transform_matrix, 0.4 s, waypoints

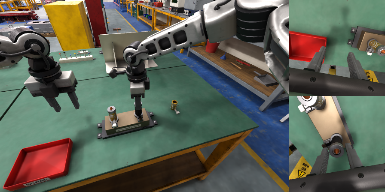R 490 -83 929, 0 0 -100, 99 -16 0, 39. L 475 166 983, 0 0 -100, -1 -100 0, 50. Base. Camera 122 -20 1286, 74 -18 -65, -24 -97 0
right matrix: 0.157 0.988 0.002 0.490 0.988 -0.157 -0.003 -0.083 -0.003 0.002 -1.000 0.929; gripper: 0.039
left matrix: 1.000 -0.007 -0.002 0.475 -0.007 -1.000 -0.003 0.166 -0.002 0.003 -1.000 0.983; gripper: 0.050
base: 0.000 0.000 0.000

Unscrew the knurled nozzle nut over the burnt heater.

right matrix: 0.153 0.988 0.001 0.490 0.988 -0.153 -0.003 -0.084 -0.003 0.001 -1.000 0.929; gripper: 0.000
left matrix: 1.000 0.000 0.001 0.475 0.000 -1.000 -0.001 0.166 0.001 0.001 -1.000 0.983
base: -0.001 0.000 -0.001
